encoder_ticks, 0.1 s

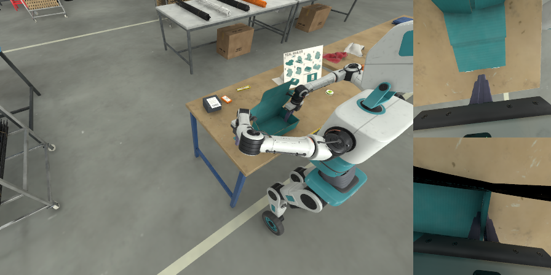R joints 89 34 -109 105 -96 71 -106, 427 -135 795, 0 0 -100, -3 -100 0, 9. L joints 103 59 -123 103 -88 68 -49, 440 328 817, 0 0 -100, -100 2 0, 0. Torso joints 337. Base. Camera -32 857 1721, 53 -33 -78, -53 -85 -1
3062,2433,808,3237,956,2858,836,9,3220,2722,650,3225,1045,2817,1485,0,337,0,0,2048

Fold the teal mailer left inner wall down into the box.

3059,2427,806,3229,957,2861,835,0,3190,2718,645,3221,1025,2786,1496,0,337,0,0,2048
